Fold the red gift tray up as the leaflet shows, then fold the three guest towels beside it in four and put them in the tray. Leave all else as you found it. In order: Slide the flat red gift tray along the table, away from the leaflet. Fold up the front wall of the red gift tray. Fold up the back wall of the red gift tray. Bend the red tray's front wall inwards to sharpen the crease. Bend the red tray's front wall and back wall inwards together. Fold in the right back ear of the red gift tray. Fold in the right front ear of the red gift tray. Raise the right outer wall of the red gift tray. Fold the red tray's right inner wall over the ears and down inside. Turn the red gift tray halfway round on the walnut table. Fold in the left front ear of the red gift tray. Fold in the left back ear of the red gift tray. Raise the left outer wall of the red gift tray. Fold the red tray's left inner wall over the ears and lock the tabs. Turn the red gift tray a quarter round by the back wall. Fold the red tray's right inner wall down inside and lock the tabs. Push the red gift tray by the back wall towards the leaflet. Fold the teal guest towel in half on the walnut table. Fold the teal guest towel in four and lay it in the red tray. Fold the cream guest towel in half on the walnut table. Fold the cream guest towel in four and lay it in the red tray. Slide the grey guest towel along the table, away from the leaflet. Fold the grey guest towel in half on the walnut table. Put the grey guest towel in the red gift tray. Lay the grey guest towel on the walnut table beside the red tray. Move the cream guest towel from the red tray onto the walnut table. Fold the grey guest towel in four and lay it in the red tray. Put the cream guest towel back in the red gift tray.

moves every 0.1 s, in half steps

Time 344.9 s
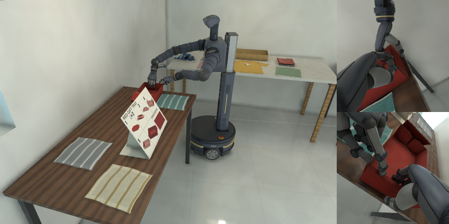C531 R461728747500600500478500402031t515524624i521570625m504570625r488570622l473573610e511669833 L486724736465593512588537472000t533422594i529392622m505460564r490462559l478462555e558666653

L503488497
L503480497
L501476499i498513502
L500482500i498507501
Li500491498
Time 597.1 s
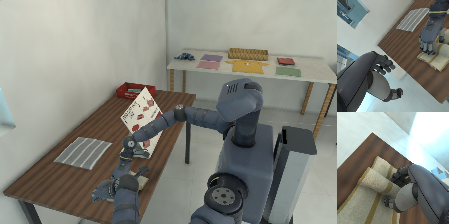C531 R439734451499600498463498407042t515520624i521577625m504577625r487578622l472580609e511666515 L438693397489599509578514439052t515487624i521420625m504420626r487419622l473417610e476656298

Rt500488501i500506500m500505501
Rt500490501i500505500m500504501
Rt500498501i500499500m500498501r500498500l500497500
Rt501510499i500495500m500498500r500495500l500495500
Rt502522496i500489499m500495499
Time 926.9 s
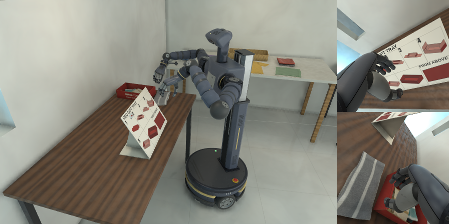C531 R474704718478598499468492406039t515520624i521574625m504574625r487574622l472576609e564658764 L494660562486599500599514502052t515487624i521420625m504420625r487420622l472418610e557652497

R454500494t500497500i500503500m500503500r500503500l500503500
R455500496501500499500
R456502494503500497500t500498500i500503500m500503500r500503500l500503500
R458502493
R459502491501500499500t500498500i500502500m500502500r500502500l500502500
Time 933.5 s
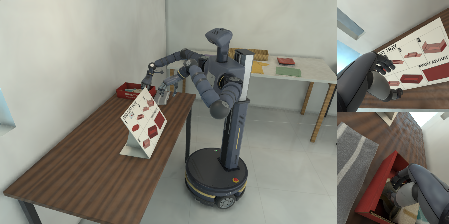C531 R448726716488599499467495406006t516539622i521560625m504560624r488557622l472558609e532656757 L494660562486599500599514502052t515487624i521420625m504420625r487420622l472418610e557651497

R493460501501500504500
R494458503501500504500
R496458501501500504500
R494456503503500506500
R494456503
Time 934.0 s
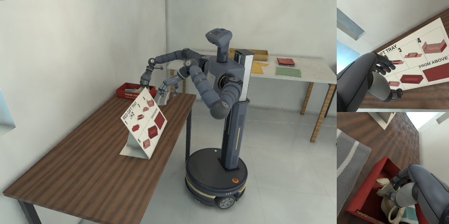C531 R446715717483599500467495406006t516539622i521560625m504561624r488557622l472558609e534655758 L494660562486599500599514502052t515487624i521420625m504420625r487420622l472418610e557651497

R496466501501500504500
R497482500
hold
hold
hold
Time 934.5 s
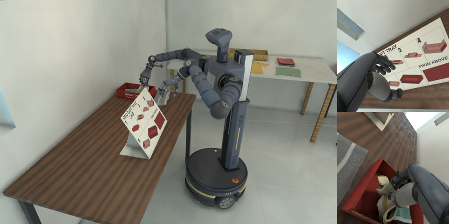C531 R445710717482598501467495406006t516539622i521559625m504561624r488556622l472558609e535655758 L494660562486599500599514502052t515487624i521420625m504420625r487420622l472418610e557651497

hold
hold
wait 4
R500478500501500501500
R497456500504500504500
R494444500504500507500
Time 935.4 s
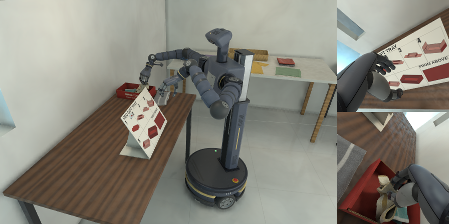C531 R445706717480598502467495406006t516539622i521559625m504561624r488556622l472558609e535654758 L494660562486599500599514502052t515487624i521420625m504420625r487420622l472418610e557651497

R493444498504500507500
R493442498504500507500
R493442498504500507500
R492442500504500507500
R489440497504500507500
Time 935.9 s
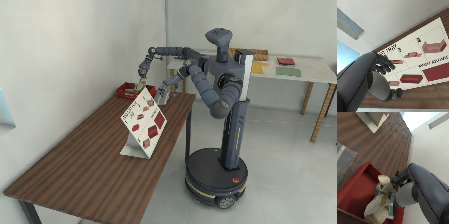C531 R442691717473596506467496406006t516539622i521559625m504561624r488556622l472558609e536653758 L494660562486599500599514502052t515487624i521420625m504420625r487420622l472418610e557651497

R489434494504502507500
R488430490507502507500
R486428485507500507500
R482428481505500509500e476478486
R480434478505502509500
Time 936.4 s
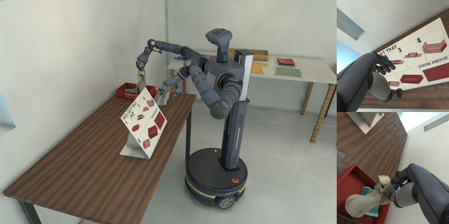C531 R438672714467594510467499406006t516538622i521559625m504560624r488556622l472558609e531650756 L494660562486599500599514502052t515487624i521420625m504420625r487420622l472418610e557652497

R480442475505502509500
R477458472505500509500
R473468468504500507500
R468476459503500506500
R462480450503500506500
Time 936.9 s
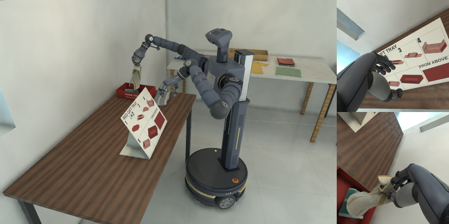C531 R431661706461591514466500406006t516538622i521559624m504560624r488556622l472558609e523645751 L494660562486599500599514502052t515487624i521420625m504420625r487420622l472418610e557652497

R458482443
R457484439501500504500
R457488439500500506500e457474463
R458490440501500507500
R462494448
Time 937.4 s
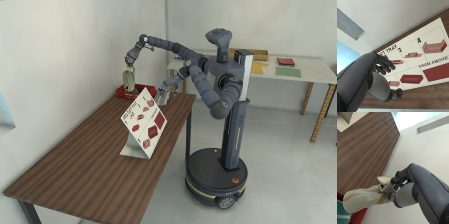C531 R420657690457589516466500406006t516538622i521559624m504560624r488556622l472558609e511639742 L494660562486599500599514502052t515487624i521420625m504420625r487420622l472418610e557652497

R466500455501500504500
R469504461
R472506464
R472510464500500503500
R473514465501500504500
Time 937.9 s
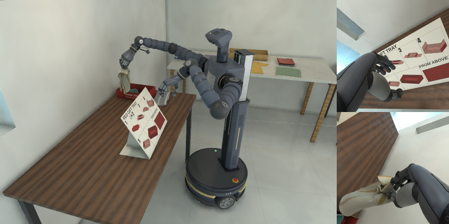C531 R411658679455588516466500406006t516538622i521559624m504560624r488556622l472558609e503638733 L494660562486599500599514502052t515487624i521420625m504420625r487420622l472418610e557652497

R476520468
R476522471
R477528472501500501500
R481528477
R489518485500500503500
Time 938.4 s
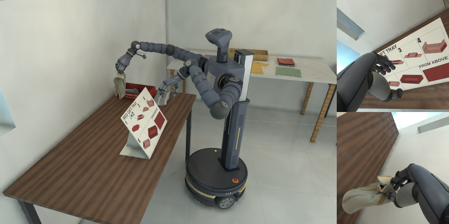C531 R405665671454587517466500406006t516538622i521559624m504560624r488556622l472558609e498639727 L494660562486599500599514502052t515487624i521420625m504420625r487420622l472418610e557652497

hold
hold
hold
hold
hold
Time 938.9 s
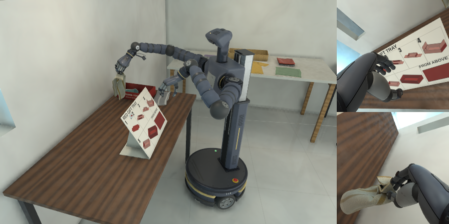C531 R404665671453587517466500406006t516538622i521559624m504560624r488556622l472558609e498640727 L494660562486599500599514502052t515487624i521420625m504420625r487420622l472418610e557652497

hold
hold
hold
hold
hold
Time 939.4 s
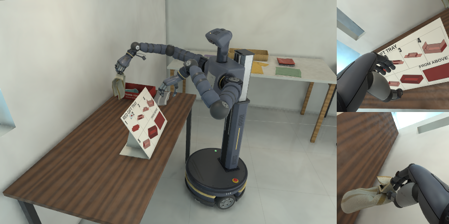C531 R404665671453587517466500406006t516538622i521559624m504560624r488556622l472558609e498640727 L494660562486599500599514502052t515487624i521420625m504420625r487420622l472418610e557652497

hold
hold
hold
hold
hold
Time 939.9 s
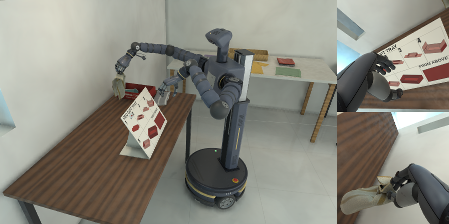C531 R404665671453587517466500406006t516538622i521559624m504560624r488556622l472558609e498640727 L494660562486599500599514502052t515487624i521420625m504420625r487420622l472418610e557652497

hold
hold
hold
hold
hold
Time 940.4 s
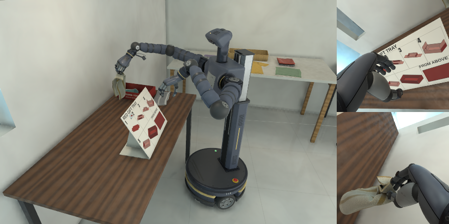C531 R404665671453587517466500406006t516538622i521559624m504560624r488556622l472558609e498640727 L494660562486599500599514502052t515487624i521420625m504420625r487420622l472418610e557652497

hold
hold
hold
hold
hold
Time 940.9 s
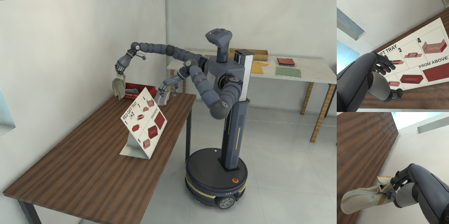C531 R404665671453587517466500406006t516538622i521559624m504560624r488556622l472558609e498640727 L494660562486599500599514502052t515487624i521420625m504420625r487420622l472418610e557652497

hold
hold
hold
hold
hold
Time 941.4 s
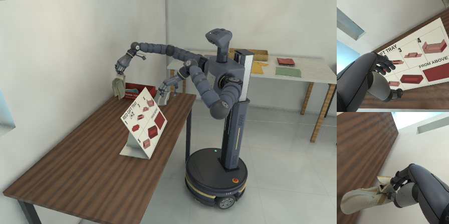C531 R404665671453587517466500406006t516538622i521559624m504560624r488556622l472558609e498640727 L494660562486599500599514502052t515487624i521420625m504420625r487420622l472418610e557652497

hold
hold
hold
hold
hold
hold
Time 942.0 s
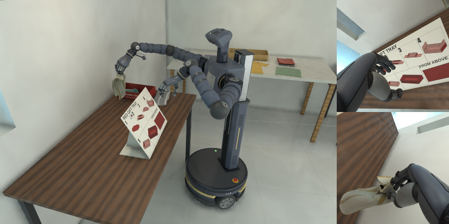C531 R404665671453587517466500406006t516538622i521559624m504560624r488556622l472558609e498640727 L494660562486599500599514502052t515487624i521420625m504420625r487420622l472418610e557652497

hold
hold
hold
hold
hold
hold
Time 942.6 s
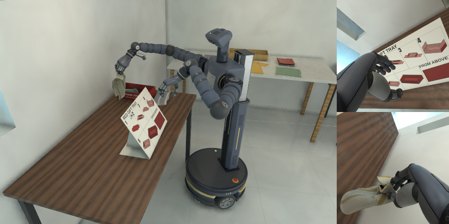C531 R404665671453587517466500406006t516538622i521559624m504560624r488556622l472558609e498640727 L494660562486599500599514502052t515487624i521420625m504420625r487420622l472418610e557652497

R489512502
R477522502
R476530501
R483530499e492506491
R489530500e495504494
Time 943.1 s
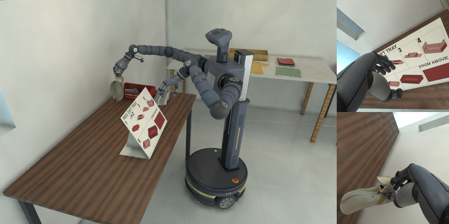C531 R400671671453587517466500406006t516538622i521559624m504560624r488556622l472558609e496642725 L494660562486599500599514502052t515487624i521420625m504420625r487420622l472418610e557652497

R494530497
R502532496500500497500
R506532495
R514534492499500496500
R524536491497500494500
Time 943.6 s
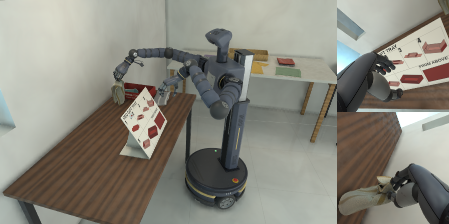C531 R401680670455588517466500406006t516538622i521559624m504560624r488556622l472558609e496645725 L494660562486599500599514502052t515487624i521420625m504420625r487420622l472418610e557652497

R530536491497500494500
R532536490499500496500
R530536488499500496500
R530536488497500494500
R530536491497500494500
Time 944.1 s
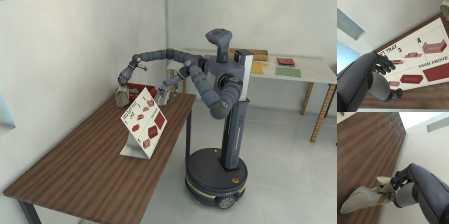C531 R409690667459590515466500406006t516538622i521559624m504560624r488556622l472558609e498648729 L494660562486599500599514502052t515487624i521420625m504420625r487420622l472418610e557652497

R530536491497500494500
R532536490497500494500e508504512
R532536490497498494500
R533536491499500493500
R533536491499500493500
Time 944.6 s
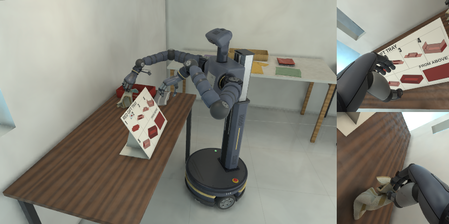C531 R417700664464592513466500406006t516538622i521559624m504560624r488556622l472558609e501650733 L494660562486599500599514502052t515487624i521420625m504420625r487420622l472418610e557651497

R533534488497500494500
R532534490497500494500
R533534491497500494500
R533536491497500494500
R532534490497500494500
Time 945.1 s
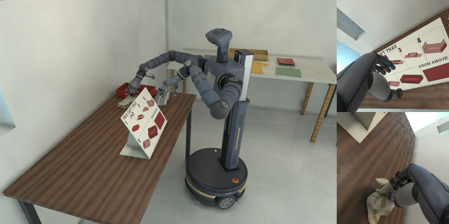C531 R426709662469594511466500406006t516538622i521559624m504560624r488556622l472558609e503653735 L494660562486599500599514502052t515487624i521420625m504420625r487420622l472418610e557651497

R530534491499500493500
R530534491497500494500
R532534490497500494500e503502506
R530532491497500494500
R529528490497500494500
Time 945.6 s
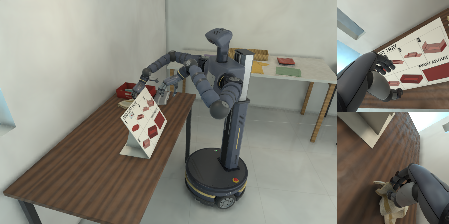C531 R435718659474596509466500406006t516538622i521559625m504560624r488556622l472558609e504655737 L494660562486599500599514502052t515487624i521420625m504420625r487420622l472418610e557652497

R527526491497500494500
R527524491497500494500
R526522492499500496500
R526520492499500496500
R524518494499500496500
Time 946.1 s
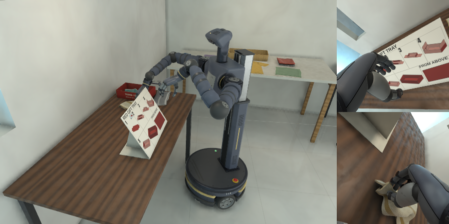C531 R442725657478597507466500406006t516539622i521559625m504560624r488556622l472558609e505657738 L494660562486599500599514502052t515487624i521420625m504420625r487420622l472418610e557652497

R524518494497498497500
R523516492497498497500
R523514492499500496500
R523514492499500496500
R521514494497500497500
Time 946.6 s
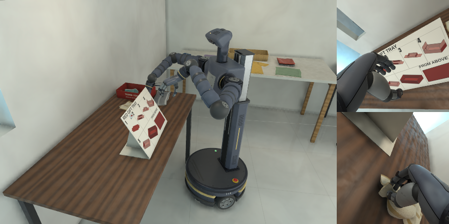C531 R448729655482598506466499406006t516539622i521559625m504560624r488556622l472558609e506659738 L494660562486599500599514502052t515487624i521420625m504420625r487420622l472418610e557652497

R519512494497500497500
R517510495497500497500
R514510495497500497500
R513508496497500497500
R511508498497500497500
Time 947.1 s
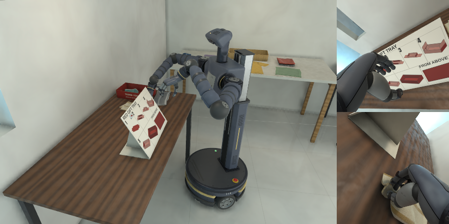C531 R453732653484599503466498406006t516539622i521559625m504560624r488556622l472558609e507660739 L494660562486599500599514502052t515487624i521420625m504420625r487420622l472418610e557652497

R510506499
R509506497499500499500
R507506499499500499500
R504504499
R503502500499500499500
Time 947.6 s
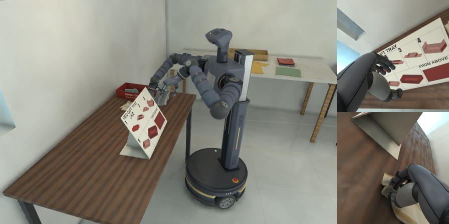C531 R455733653485599502466497406006t516539622i521559625m504560624r488556622l472558609e507661740 L494660562486599500599514502052t515487624i521420625m504420625r487420622l472418610e557652497

hold
R500502500
Ri500495499
R499504501497500494500t500503499i500497499m500499500r500501500l500502500
R499506501496500490500t500495501i500502500m500503501r500507500l500507500
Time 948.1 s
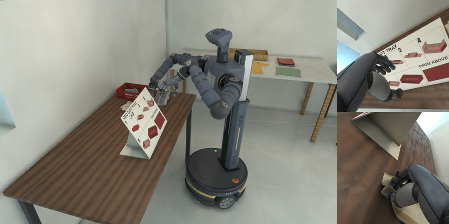C531 R455734653488599500466496406006t516538622i521560625m504560624r488557622l472559609e507661740 L494660562486599500599514502052t515487624i521420625m504420625r487420622l472418610e557652497

Rt499490502i500506500m500506501r500510500l500508500
R500506500t499490502i500506501l500508500
Rt499488502i500508501m500510502r500507500l500508500
Rt500493501i500507501m501509502
Rt500497500i500507500m501509502l500503500
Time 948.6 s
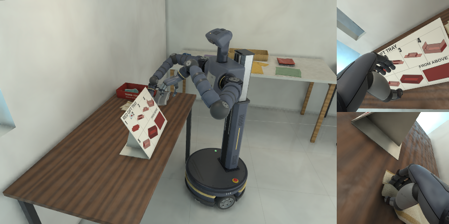C531 R455734653490599500466496406030t515524625i521569626m504569625r488569622l472571609e507661739 L494660562486599500599514502052t515487624i521420625m504420625r487420622l472418610e557652497

hold
hold
Rt500497500i500505500m500506501r500504500l500503500
Rm500506501
hold
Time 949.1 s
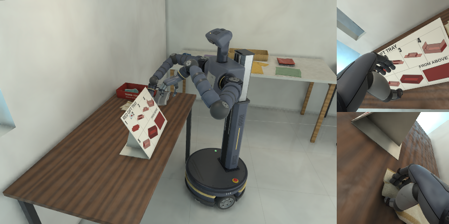C531 R455734653490600500466496406038t515522625i521575625m505575626r488572622l472574609e507661739 L494660562486599500599514502052t515487624i521420625m504420625r487420622l472418610e557652497

Ri500501500m499503500
Rt500497500i500503500m499504500r500503500l500504500
hold
Rt500495500i500505500m500505500r500505500l500505500
Rm500505500
Rm500504500
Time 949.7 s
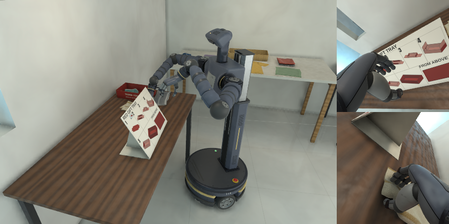C531 R455734653490600500466496406048t514517625i521580625m504581625r488578622l472580609e507661739 L494660562486599500599514502052t515487624i521420625m504420625r487420622l472418610e557652497

Rm500502500
Rt501498500i500502500m500502500r500502500l500502500
R500496500
R500492500t500497500i500503500r500502500l500503500
R500486500
R500478500i500499500m500499500
